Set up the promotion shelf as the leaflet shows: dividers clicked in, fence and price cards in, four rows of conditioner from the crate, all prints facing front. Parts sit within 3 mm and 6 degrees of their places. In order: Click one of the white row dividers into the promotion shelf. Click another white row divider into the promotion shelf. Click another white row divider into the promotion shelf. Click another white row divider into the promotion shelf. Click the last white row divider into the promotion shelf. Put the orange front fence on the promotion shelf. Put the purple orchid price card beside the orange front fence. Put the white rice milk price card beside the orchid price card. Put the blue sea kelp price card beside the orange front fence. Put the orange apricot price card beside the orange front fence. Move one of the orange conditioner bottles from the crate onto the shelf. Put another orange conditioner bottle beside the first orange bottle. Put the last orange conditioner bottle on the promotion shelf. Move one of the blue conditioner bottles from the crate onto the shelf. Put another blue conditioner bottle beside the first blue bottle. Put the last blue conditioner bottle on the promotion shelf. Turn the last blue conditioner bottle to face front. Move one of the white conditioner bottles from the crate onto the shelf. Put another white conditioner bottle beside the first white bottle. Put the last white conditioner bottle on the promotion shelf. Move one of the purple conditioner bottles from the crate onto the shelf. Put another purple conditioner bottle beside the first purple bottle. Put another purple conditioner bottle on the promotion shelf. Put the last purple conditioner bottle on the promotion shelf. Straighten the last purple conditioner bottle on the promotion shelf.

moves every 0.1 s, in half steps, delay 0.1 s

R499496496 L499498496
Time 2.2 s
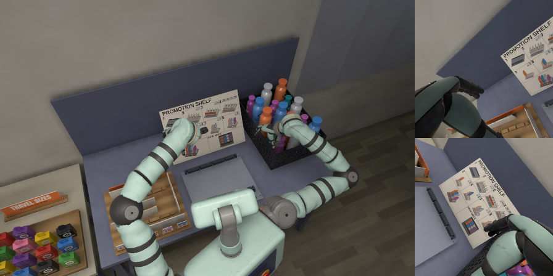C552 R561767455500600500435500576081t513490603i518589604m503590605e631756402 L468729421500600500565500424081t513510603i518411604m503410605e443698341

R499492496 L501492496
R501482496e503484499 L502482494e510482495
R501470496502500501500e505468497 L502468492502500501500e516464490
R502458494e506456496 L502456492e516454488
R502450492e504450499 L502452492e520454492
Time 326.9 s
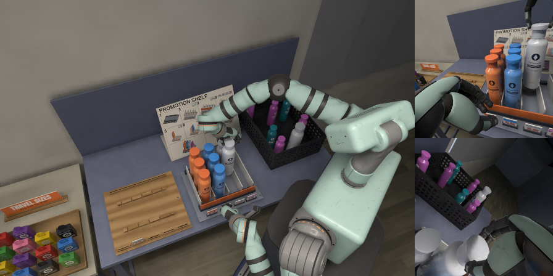C552 R521760447500600500596500527038t514514604i520565605m505564605e560677443 L523782381528582551588499453013t513473604i520448606m506448605e558769282

hold
hold
hold
R504496501
R506496502
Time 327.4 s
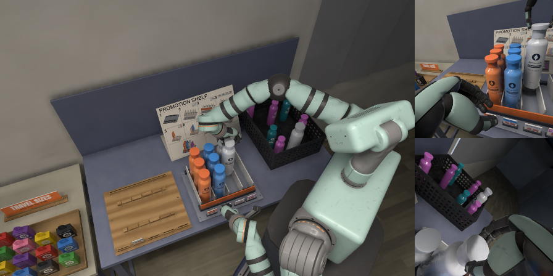C552 R521760447500600500596500529038t513514604i520565605m505564605e560677442 L523782381528582551588499453013t513473604i520448606m506448605e558769282

hold
hold
R502496501
R502500501500498500500
R504514501500496500500
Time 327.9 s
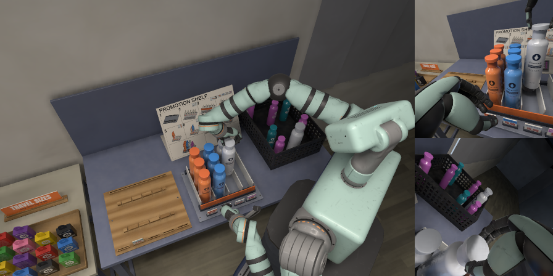C552 R522761448500600500596500529038t513514604i520565605m505564605e560677443 L523782381528582551588499453013t513473604i520448606m506448605e558769282

R504528501500494500500
R502540501
R502548501499496502500
R502548501e497548510
R502542501502498501500e502550513
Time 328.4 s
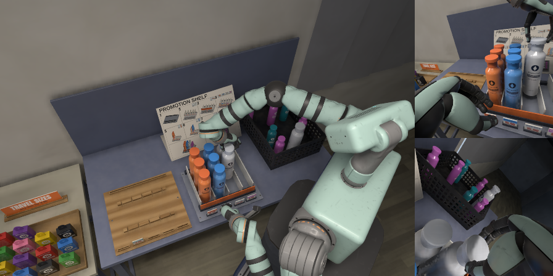C552 R522772448501600499594500533038t513514604i520565605m505564605e558685443 L523782381528582551588499453013t513473604i520448606m506448605e558769282

R504530501e500538506
R504518499e503524505
R503508499e503516505
R503502499e503508503
hold
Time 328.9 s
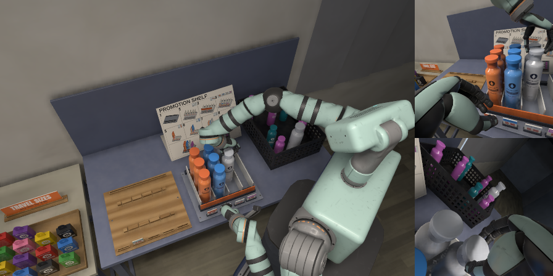C552 R521780448500600500594499533038t513514604i520565605m505564605e559694445 L523782381528582551588499453013t513473604i520448606m506448605e558769282

Rt500528492
hold
hold
R502500501t501521495i498488498m500490498
Rt501507499i499496499m500496499
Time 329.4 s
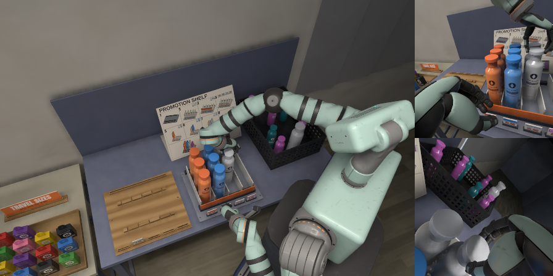C552 R521780448500600500594500533038t512514604i520565605m505564605e559695445 L523782381528582551588499453013t513473604i520448606m506448605e558769282

R504500499t501500500i500501500m500501500
Rt501499500i500502500
Rt500499500i500502500m500502500
Rt500499500i500502500m500502500
Rt500495500i500505500m500506500
Rt500495500m500505500
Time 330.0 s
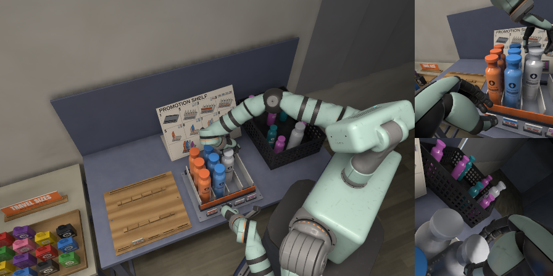C552 R522780448500600500594500533043t513511604i520568605m505566605e559695445 L523782381528582551588499453013t513473604i520448606m506448605e558769282

Ri500502500m500503500
Rt500499500
Rt500501500
R502494501t500502500i500499500
hold
R503494499
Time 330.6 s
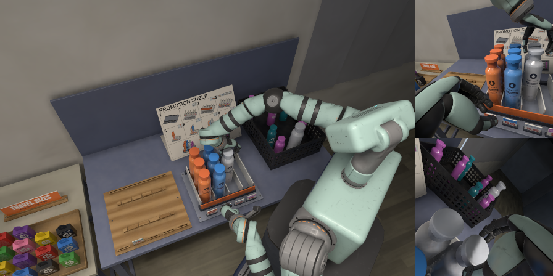C552 R522780448500600500594500533051t513507604i520571605m505570605e559695445 L523782381528582551588499453013t513473604i520448606m506448605e558769282

hold
hold
hold
R502488501t500498500i500502500m500502500
R504476501
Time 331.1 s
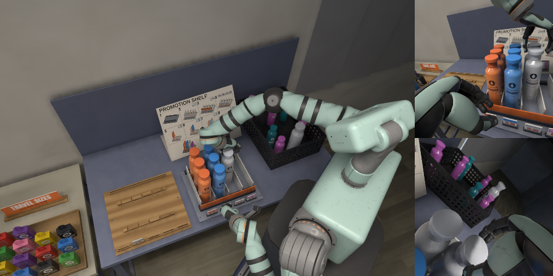C552 R522780448500600500594500533050t513508604i520570605m505570605e559695445 L523782381528582551588499453013t513473604i520448606m506448605e558769282

R508464502i500502500m500502500
R515458505
R534470513500506500500
R553486524498516499500
R577494535498528499500
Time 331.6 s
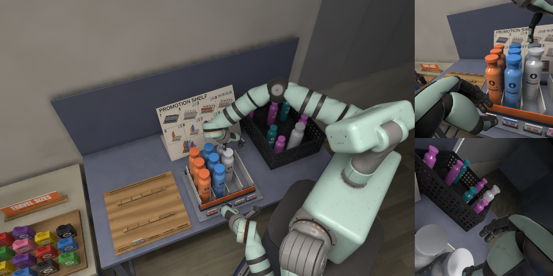C552 R527772450500600500595500530053t513506604i520572605m506572605e562687449 L523782381528581551588499453013t513473604i520448606m506448605e558769282

R595496543500542500500
R607498547500556500500
R610498548499568497500
R614498550499574497500
R614498550499576497500
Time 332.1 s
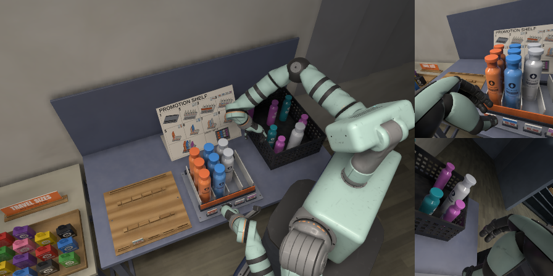C552 R553771463499600500598501480053t513506604i520572605m506572605e582682470 L523782381528581551588499453013t513473604i520448606m506448605e558769282

R612498549499576497500
R612498549500576500500
R612498549500576500500
R612498549499576497500
R609498548499576497500
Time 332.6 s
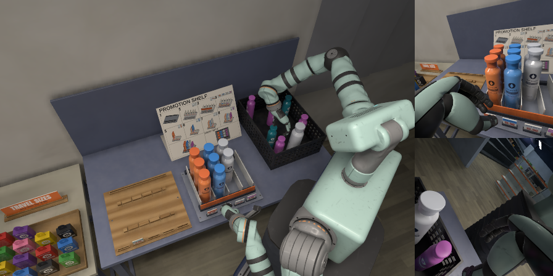C552 R584771477499600500560501420053t513506604i520572605m506572605e619681485 L523782381528582551588499453013t513473604i520448606m506448605e558769282

R600498543500576500500
R583496535500574500500
R565496527501568498500
R541498515501558498500
R521500507500546500500
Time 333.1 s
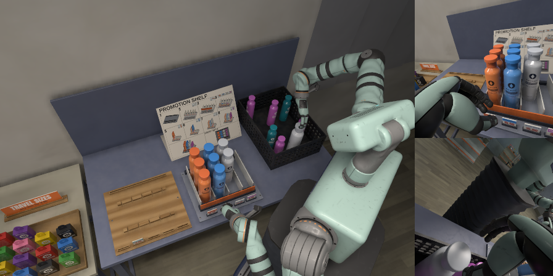C552 R608771488500600500493500400053t513506604i520572605m506572605e650681481 L523782381528582551588499453013t513473604i520448606m506448605e558769282

R508500502500532500500
R500498500500520500500
hold
R499498497500502500500
hold
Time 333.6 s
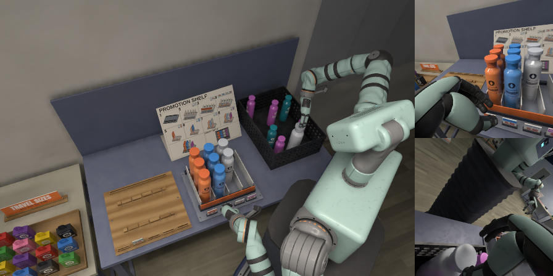C552 R609772488500600500471500404053t513506604i520572605m506572605e656681479 L523782381528582551588499453013t513473604i520448606m506448605e558769282

hold
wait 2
R497496497
R495496496
hold
hold
